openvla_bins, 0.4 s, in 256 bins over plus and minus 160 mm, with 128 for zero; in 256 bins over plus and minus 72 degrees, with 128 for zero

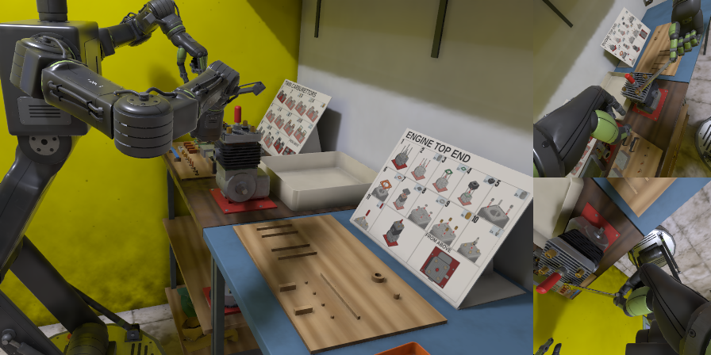R -167 -136 1184, -44 -13 89, 3 99 16, 0, tips 17 39 124, 17 49 124, 6 46 62, -11 43 55, -22 42 51. L -220 -287 1357, -5 93 35, -96 -15 25, 10, tips 15 -29 124, 15 -65 126, 6 -44 74, -10 -40 66, -22 -39 60. Base. Camera 559, 4 -94 -35

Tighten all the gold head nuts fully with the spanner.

118 126 130 127 136 131 0 128 128 128 128 128 128 128 128 128 128 128 128 128 128 128 128 128 128 128 128 128 26 128 128 128 128 128 128 128 128 128 128 128 128 128 128 128 128 128 128
